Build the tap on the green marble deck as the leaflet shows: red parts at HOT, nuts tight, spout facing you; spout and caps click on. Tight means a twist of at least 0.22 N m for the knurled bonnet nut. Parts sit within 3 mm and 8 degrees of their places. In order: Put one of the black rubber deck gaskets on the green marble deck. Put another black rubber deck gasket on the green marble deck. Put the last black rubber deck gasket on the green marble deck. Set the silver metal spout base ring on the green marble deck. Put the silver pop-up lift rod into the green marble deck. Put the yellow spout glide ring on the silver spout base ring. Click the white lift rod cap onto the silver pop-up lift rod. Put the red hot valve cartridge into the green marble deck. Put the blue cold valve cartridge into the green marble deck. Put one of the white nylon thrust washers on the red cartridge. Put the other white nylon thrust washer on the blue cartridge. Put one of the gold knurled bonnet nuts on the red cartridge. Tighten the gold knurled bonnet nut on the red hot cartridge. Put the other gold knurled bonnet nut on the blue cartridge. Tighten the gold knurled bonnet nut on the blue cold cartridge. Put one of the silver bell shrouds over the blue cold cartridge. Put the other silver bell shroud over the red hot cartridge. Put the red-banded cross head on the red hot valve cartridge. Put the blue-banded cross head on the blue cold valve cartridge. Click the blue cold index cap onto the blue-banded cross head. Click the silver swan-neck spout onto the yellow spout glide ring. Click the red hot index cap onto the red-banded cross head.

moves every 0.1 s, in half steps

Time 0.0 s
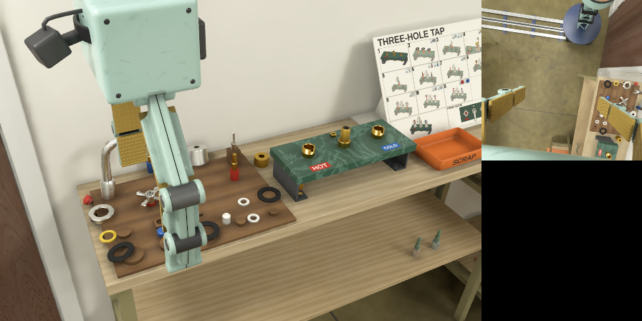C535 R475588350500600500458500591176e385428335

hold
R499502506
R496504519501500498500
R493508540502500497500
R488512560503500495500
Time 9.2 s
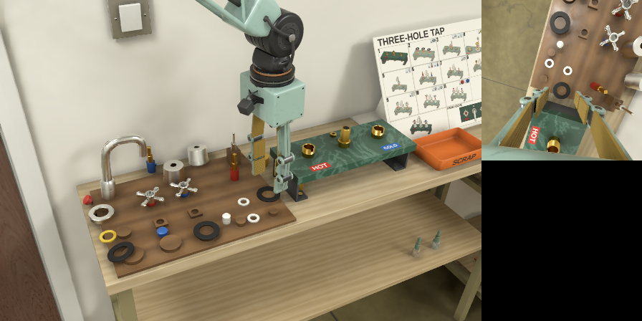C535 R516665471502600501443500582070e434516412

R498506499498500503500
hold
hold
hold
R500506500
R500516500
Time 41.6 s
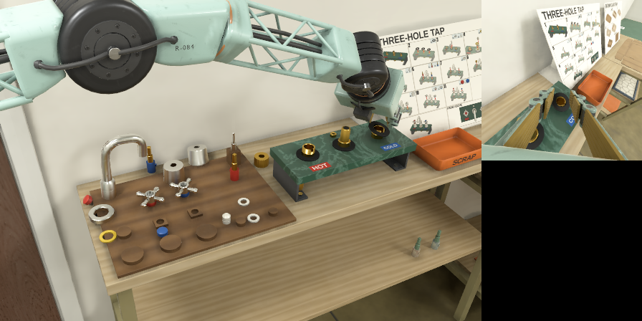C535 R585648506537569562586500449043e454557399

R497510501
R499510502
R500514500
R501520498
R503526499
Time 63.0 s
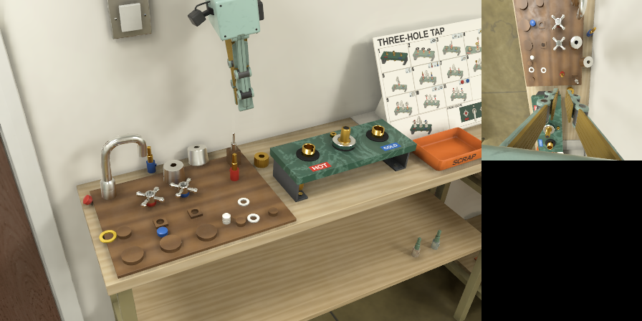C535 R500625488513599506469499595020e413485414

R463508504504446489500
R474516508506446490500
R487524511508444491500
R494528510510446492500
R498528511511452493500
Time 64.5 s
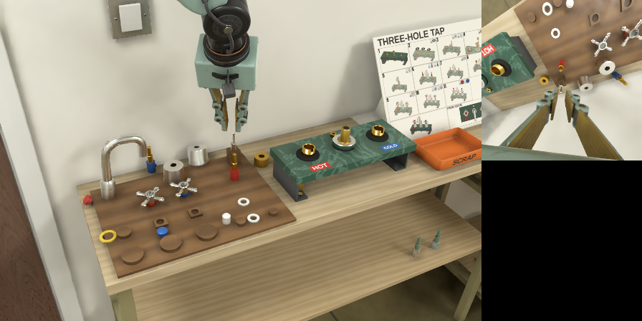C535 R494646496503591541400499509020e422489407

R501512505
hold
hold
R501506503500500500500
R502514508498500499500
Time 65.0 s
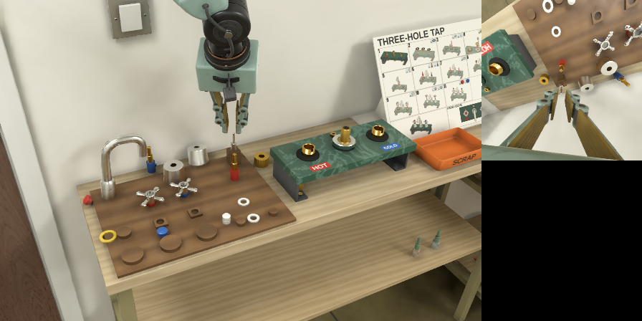C535 R494647497503591542400499509020e423491408

R501526514
R500532516498500499500
R502532513
R503524511
R500514507
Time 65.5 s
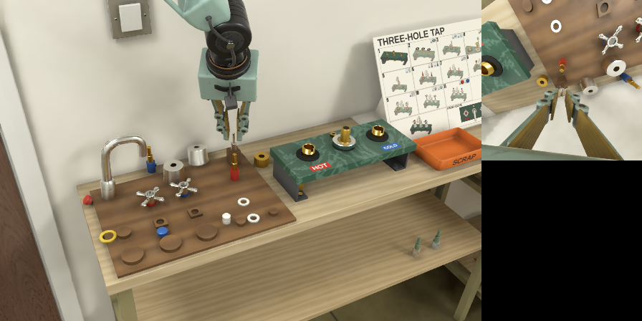C535 R495654501503591541400499509020e424497412

R500508504
hold
hold
hold
R500500500498500499480
hold
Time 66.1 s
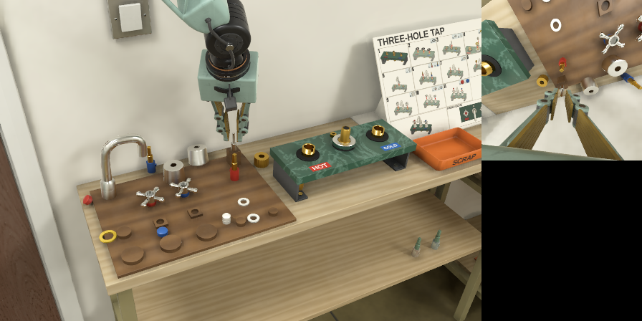C535 R495655501503591541400500509020e424498412

hold
hold
hold
hold
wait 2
R498494499
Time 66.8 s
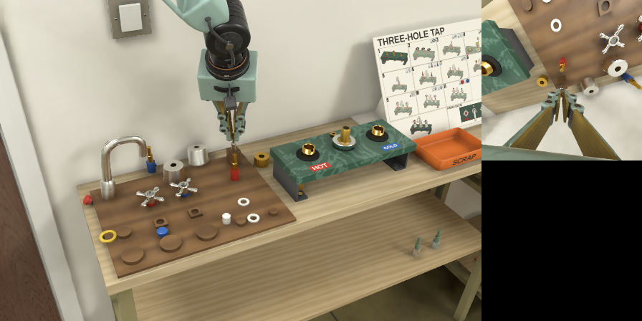C535 R495655501504592540400500509005e424498412

R498484499
R500468500
R500454500
R501444498502500501500
R504442493504500500500
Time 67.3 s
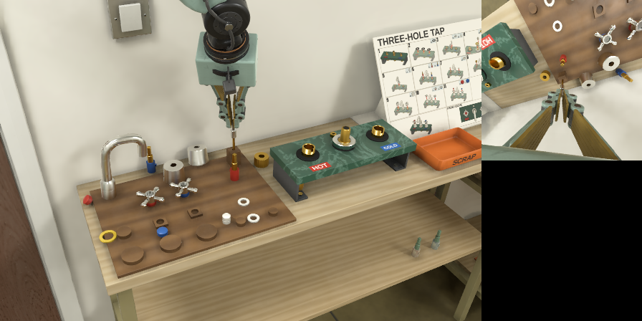C535 R495644501504591541400500509005e421492410

R516456481509498501500
R525470469513494501500
R533488456521494500500
R538498448525492501500
R547504440528492500500
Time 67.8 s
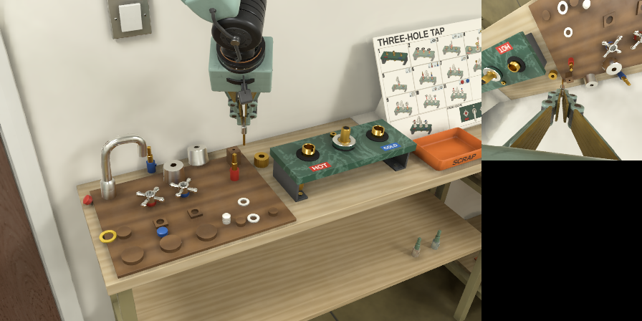C535 R502639490503584554400500504005e426487399

R552504431532492500500
R558504425535492500500
R561502420537490501500
R561500420538488502500
R561500420540490503500
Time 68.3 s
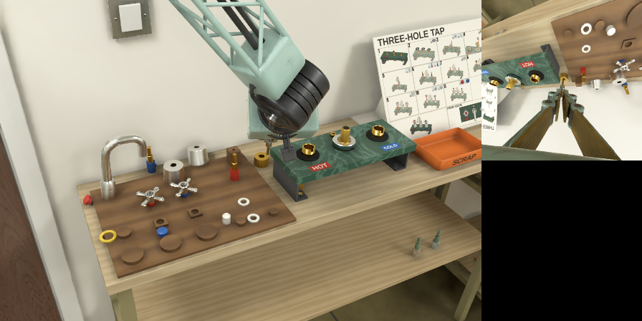C535 R517639471497564576400500496005e444496378

R562500418540490503500
R560502417540490503500
R559504419539490504500
R556510424539492504500
R551522433539492504500
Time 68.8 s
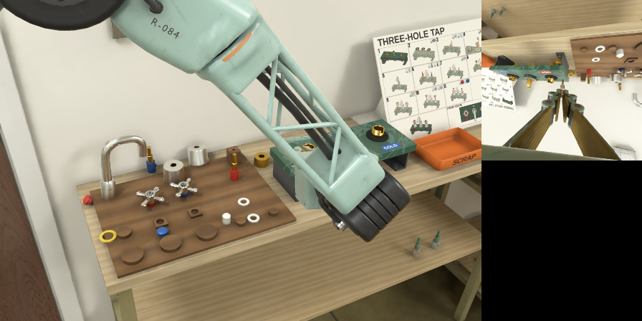C535 R533640450487538592401499486005e461520357

R543534442539494504500
R534544455536494505500
R524552468532496505500
R519558476530496504500
R514558480527498505500
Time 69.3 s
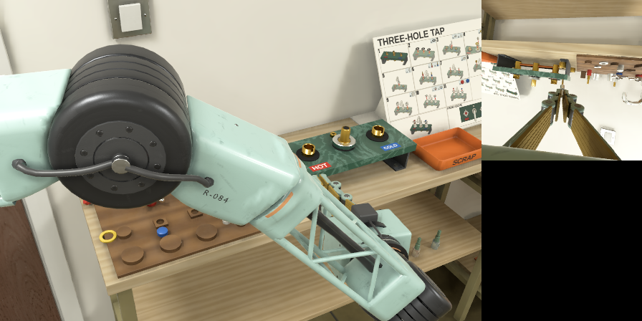C535 R540652440478513597402500478005e472558346

R512560484525498505500
R507558492523500504500
R506554501520500505500
R501544505516502505500
R499530509
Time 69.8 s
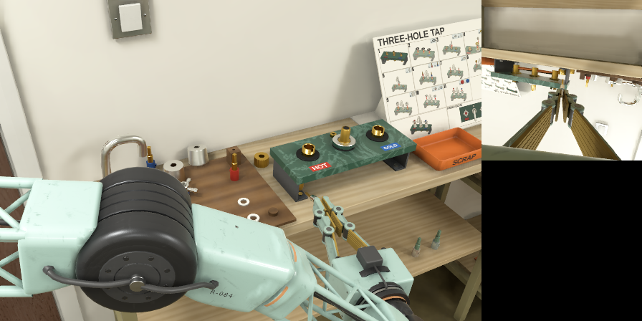C535 R542664439475499597403500475005e471593344

R497516510
hold
hold
hold
R499502506501498498500
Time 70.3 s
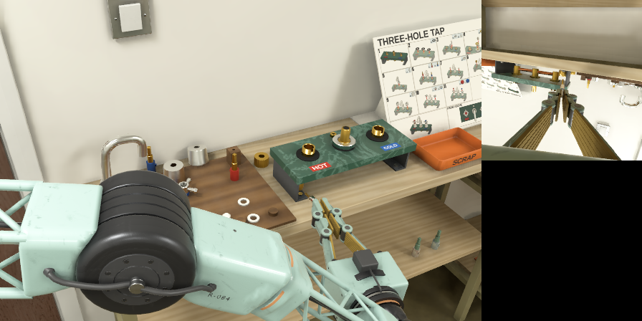C535 R542666440477497597403500477005e471594345

R496504514504498500500
R496508523508500502500
R494510526510502503500
R495510527512502503500
R495510527511502502500
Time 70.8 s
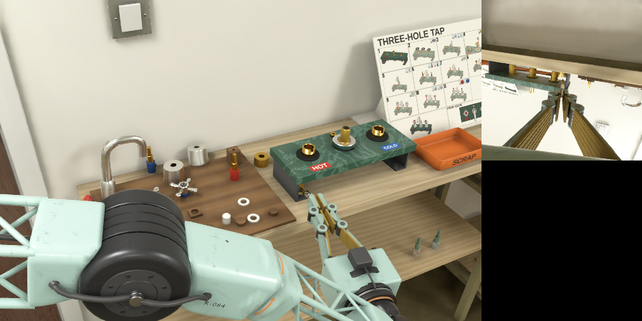C535 R541668447475491596403500475005e469604349

R495506525
R494502522
R495500520
R495502520
R496500519
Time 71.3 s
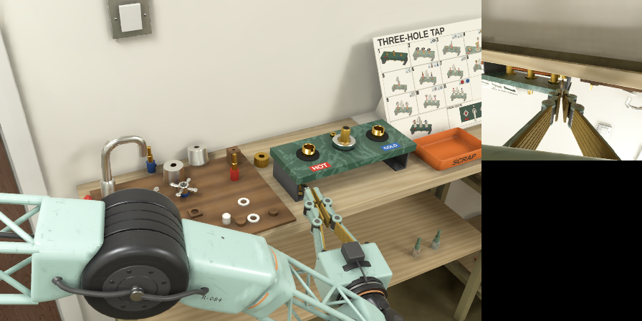C535 R539669453476489596403500476005e467607352

R497500517
R496500514
R497500512497502501500
R497498510496500500500
R498496508492500498500
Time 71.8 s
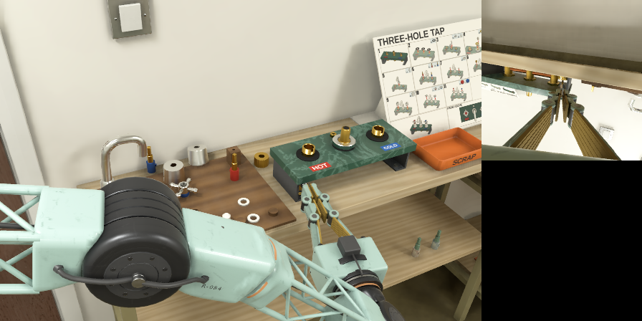C535 R538669456477490597403500477005e467604355

R499496506489498498500
R498496503488498497500
R500498500489500496500
R502496497492500498500
R503498495
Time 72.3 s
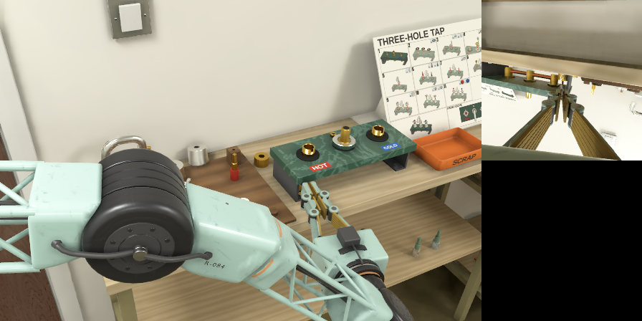C535 R538668456477497597403500477005e469594355

R504500493
R503498490498500499500
R504498489
R503500490
R505502491500500500500
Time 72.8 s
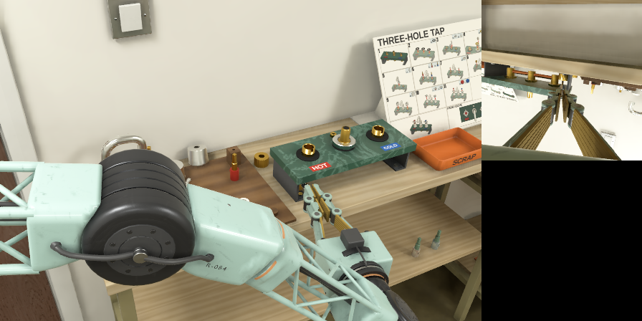C535 R539668454477499597403500477005e469593354

R503500490
R503500490500502500500
R502500492
R503500495
hold
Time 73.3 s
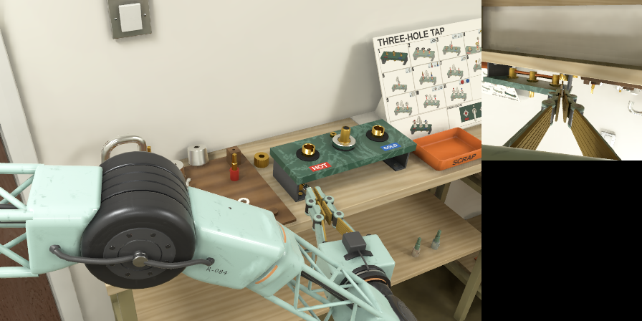C535 R540668452478499598402500478005e470593352

hold
hold
R502498492
R503494483
R507488469
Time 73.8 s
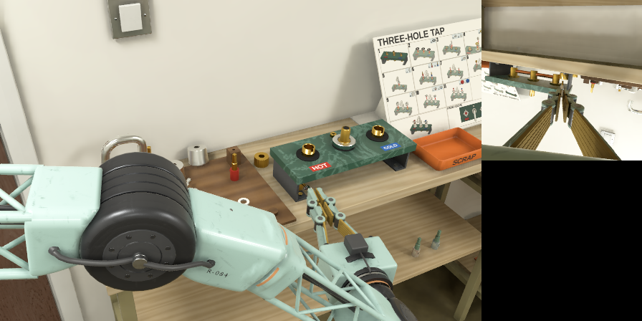C535 R541668450478499598402500478005e470593351

R508482458
R506472450497502501500
R503466451494504499500
R497460459488506497500
R489458471483508497500
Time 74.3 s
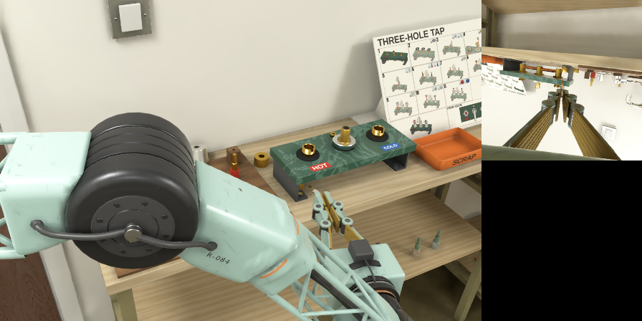C535 R542660438484502599401500484005e472575344

R485454482481510496500
R484456488479510497500
R483454493477510500500
R485456505474514501500
R491458520472518500500
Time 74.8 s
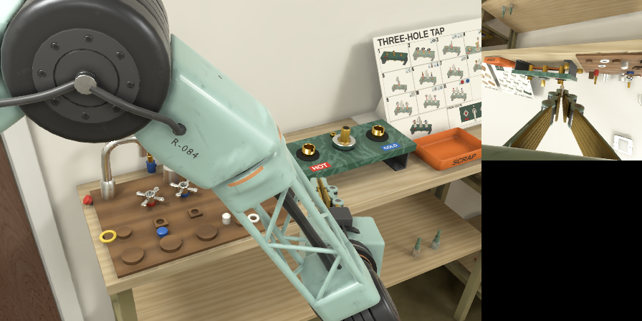C535 R538648436501520598400500501005e469538343

R496464539468520502500
R502468557466522503500
R509474572465526505500
R512478582464528507500
R514480587465530508500
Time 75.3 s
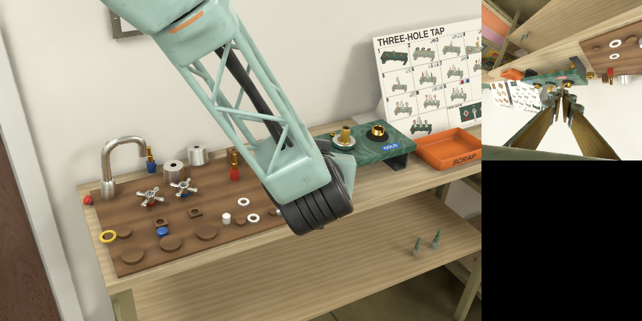C535 R539640453520546587403499523005e456509359

R516480588465532508500
R515482585467532509500
R513484580469530510500
R512484570472526509500
R511484560477522507500
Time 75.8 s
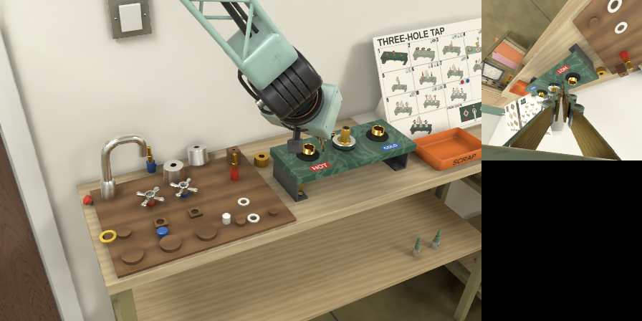C535 R543637473532569565411499546005e441495381

R510486550483518506500
R508488542488516505500
R508492537491514504500
R507492532491512504500
R505494531490510506500
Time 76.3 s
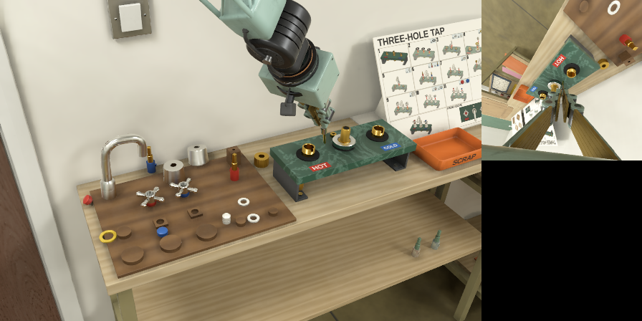C535 R545634483536577553418499557005e435494392

R505492531491510504500
R505492531492510505500
R508492530492510505500
R508494530491512507500
R506494534490512508500
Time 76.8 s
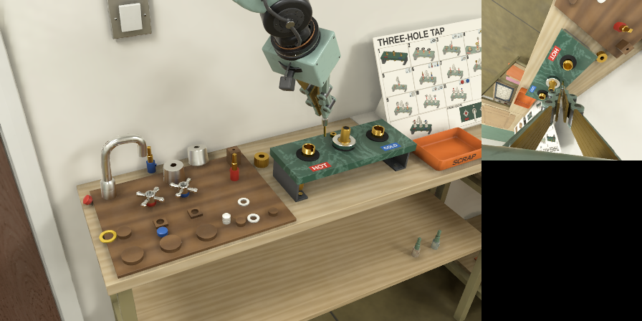C535 R546632491535583543423499564005e433498400

R508494535490514506500
R513494538489514507500
R520496542488516509500
R526500539487518511500
R525502536489516510500
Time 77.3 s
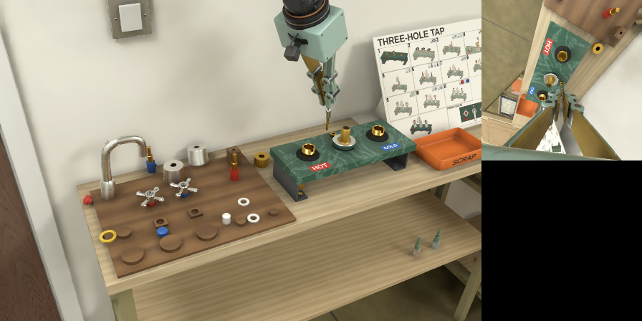C535 R551631501530591528433500574005e434513410

R526504531491514507500
R524510526494512506500
R523512520497510505500
R516514512499506502500
R508516507500502500500
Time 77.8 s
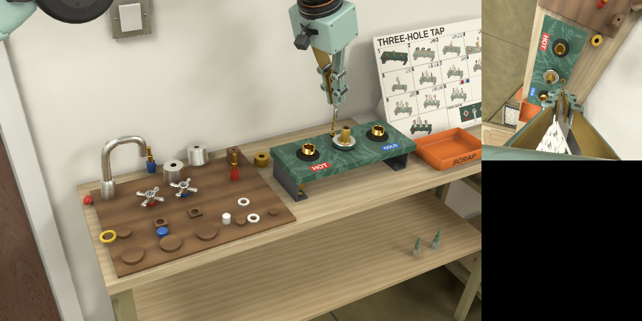C535 R556633506527594520439500580005e439541418

R501508505
hold
hold
hold
hold
hold
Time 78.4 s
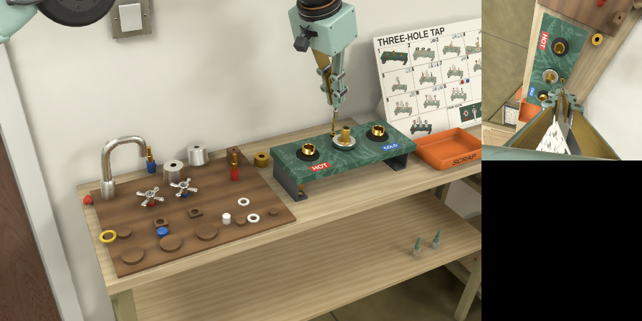C535 R556634506528594521440500580005e439542418

R503504499
R503508499
R500512500
R500510500
R500508500
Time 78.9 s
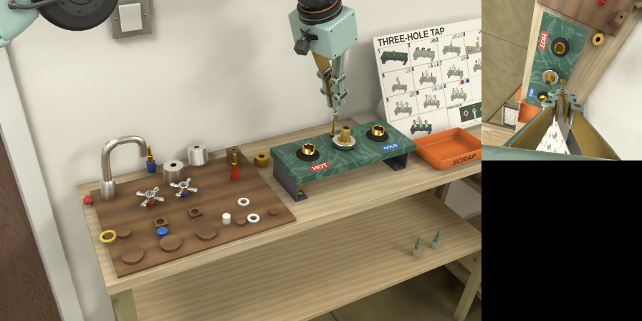C535 R556635506528594521440500580005e439543418

R500508500
hold
hold
R500504500
R498502499
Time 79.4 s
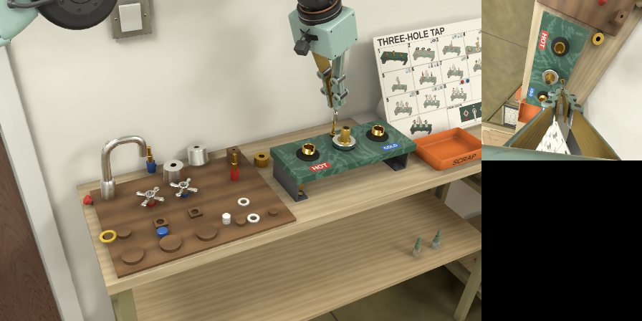C535 R556635506528594521440500580005e439543418

R498498499
R500496500
hold
R500496500
R500498500
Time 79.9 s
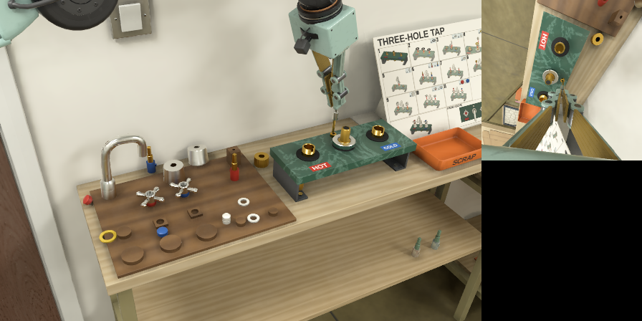C535 R556635506528594521440500580005e439543418

hold
hold
hold
hold
R502502501
hold
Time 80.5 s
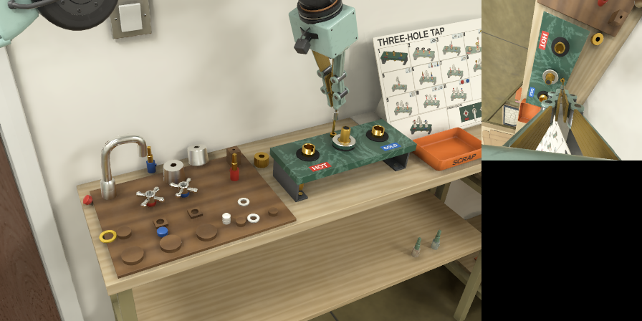C535 R556635506528594521440500580005e439544418

R502506501
R500506500
R500508500
R498508499
R500508500
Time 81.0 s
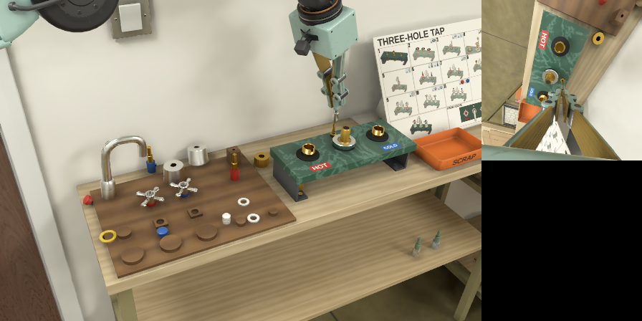C535 R557635506528594521440500580005e439544418

hold
hold
R500504500
R500502500
R500498500
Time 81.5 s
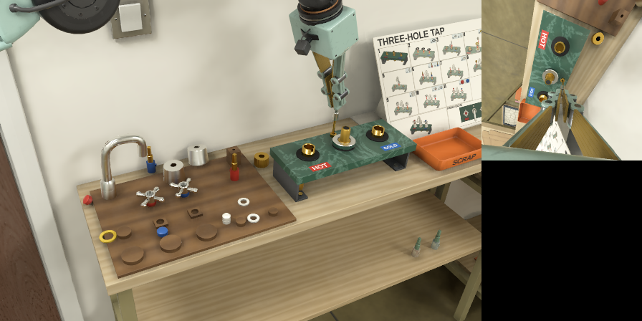C535 R557635506528594521440500580005e439545418

R500496500
R500494500
hold
hold
hold
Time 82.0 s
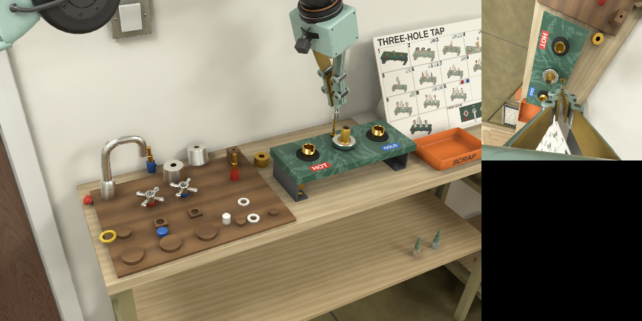C535 R557635506528594521440500580005e439544418

R498500499
hold
R497500498
R497502498
R498504499
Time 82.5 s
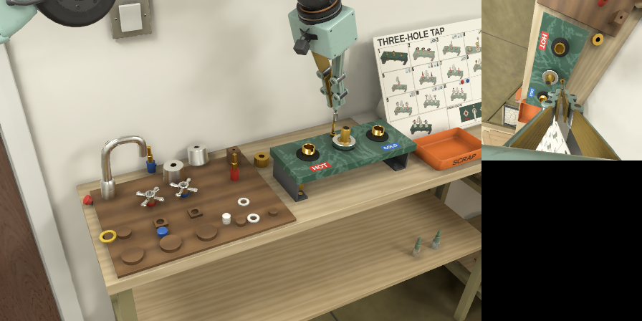C535 R556635506528594521440500580005e439542418

R500506500
R500508500
R498508499
hold
hold
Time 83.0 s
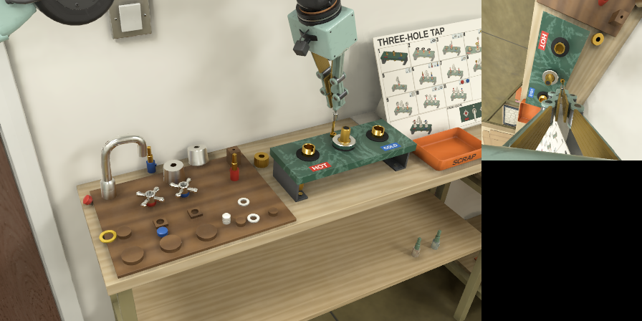C535 R556635506528594521440500580005e439541418

R500504500
R500502500
R500498500
R498494499
hold
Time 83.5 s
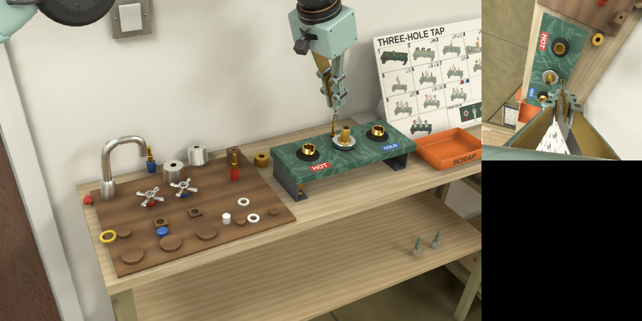C535 R556635506528594521440500580005e439542418

hold
hold
hold
hold
R502500501
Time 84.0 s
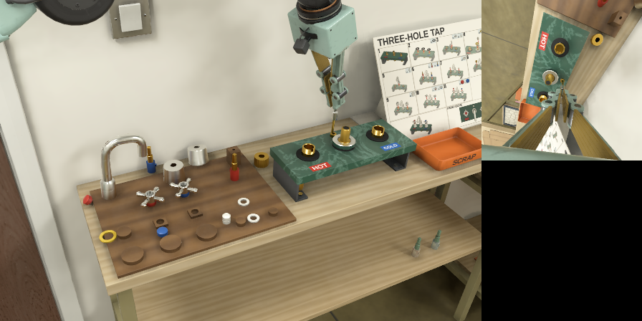C535 R556635506528594521440500580005e439541418

hold
R501502503
hold
R501504503
R500506500
